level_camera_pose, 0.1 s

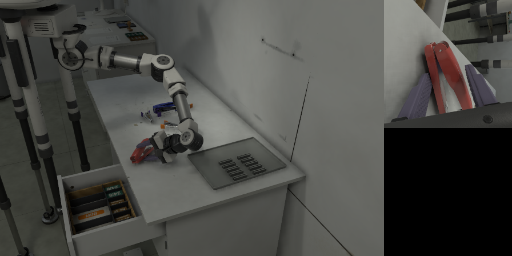R -187 763 1127, -82 45 34, -43 -89 16, 48. Base. Camera 942, 0 50 86, 100 0 0
R453691532418545534457411516048 B500500500

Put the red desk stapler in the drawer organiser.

R456691531418545534457411516048
